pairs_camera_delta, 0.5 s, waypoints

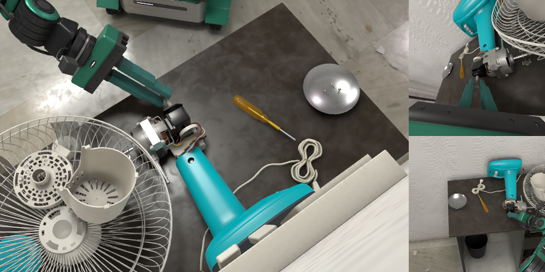R -87 -81 931, 79 45 42, -61 58 53, 18. Camera 901, 0 -35 -94

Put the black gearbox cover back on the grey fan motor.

position x=+3 y=+5 z=-2 rotation rx=+0.1 ry=+0.5 rz=-0.2 grip=-18
